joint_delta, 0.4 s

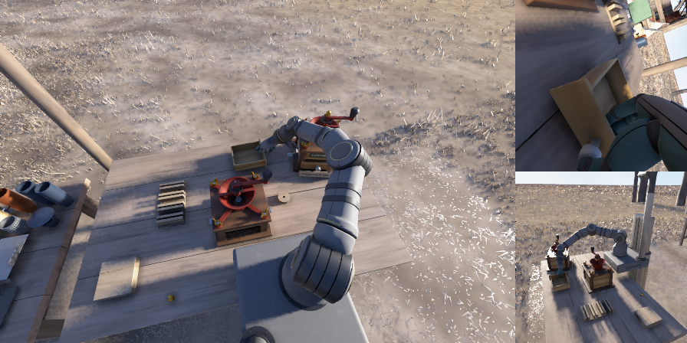R joints 40 74 49 66 -7 47 -115, 608 -15 827, 34 0 -94, -1 100 0, 27, tips 13 20 104, 18 59 105, 3 59 105. Torso joints 563. Base. Head -11 54. Camera 12 144 1525, 57 -12 -81, -20 -98 0

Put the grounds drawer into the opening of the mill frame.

R517387507609534419615485t502521493i499486496m500491497 B500500500 E500499
